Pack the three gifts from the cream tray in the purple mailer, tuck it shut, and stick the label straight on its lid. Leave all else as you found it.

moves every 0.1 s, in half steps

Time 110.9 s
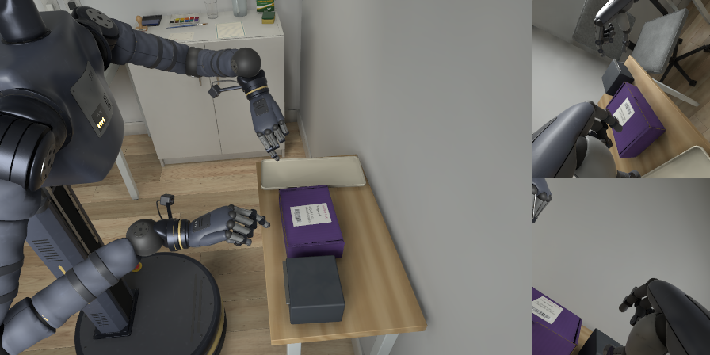C543 R485649368578562508562421506032t515514624i515579626m506543574r490540566l478539559e374644306 L496645434534594504490500599039t515491624i515416626m506456575r490460566l479461560e435623517

hold
hold
hold
hold
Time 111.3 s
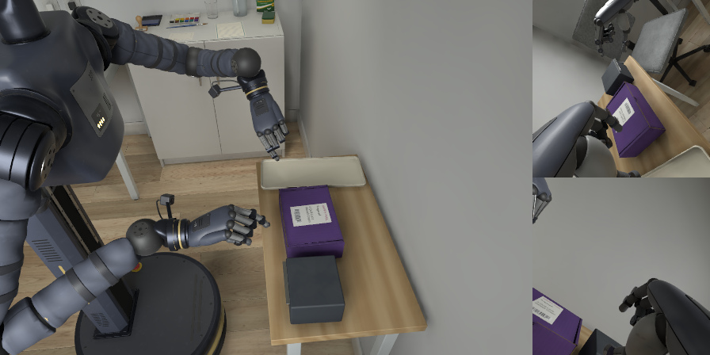C543 R485649368578562507561421506032t515514624i515579626m506543574r490540566l478539559e374644307 L496645434534594504490500599039t515491624i515416626m506456575r490460566l479461560e435623517

hold
hold
hold
hold
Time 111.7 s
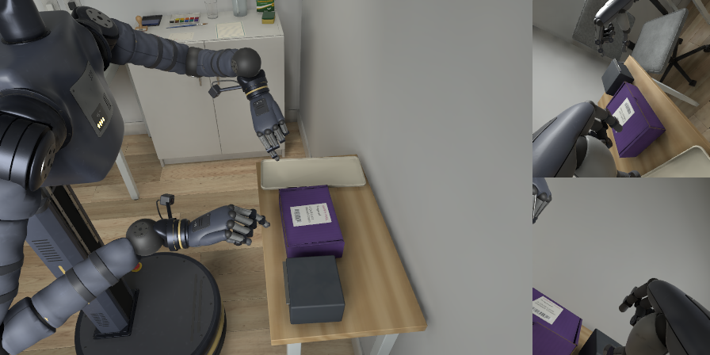C543 R485649368578562507561421506032t515514624i515579626m506543574r490540566l478539559e374644307 L496645434534594504490500599039t515491624i515416626m506456575r490460566l479461560e435623517

done
